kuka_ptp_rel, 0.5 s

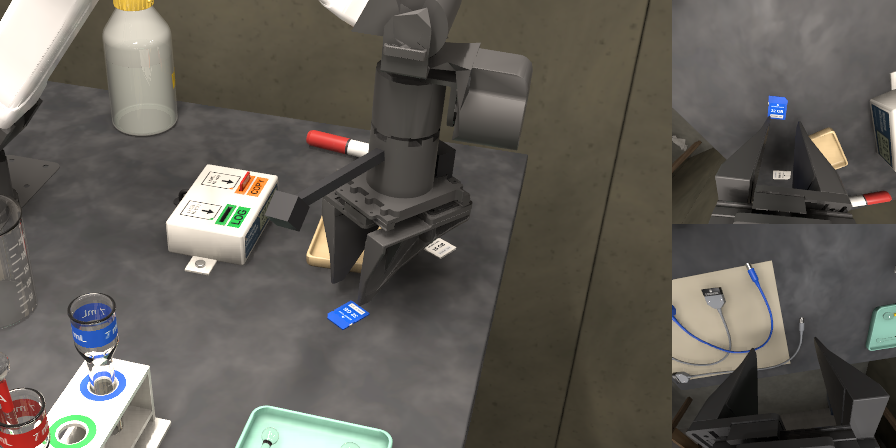R joints -1 26 71 84 87 -3, 399 -297 127, -1 5 -100, -4 100 5, 75. L joints 0 36 80 66 88 52, 446 262 26, -3 -3 -100, -79 61 1, 34. Camera 604 -421 579, -20 79 -57, 97 26 2

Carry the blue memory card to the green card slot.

L: PTP_REL {A1 0.55, A2 -1.38, A3 2.84, A4 -2.87, A5 -0.22, A6 3.28}
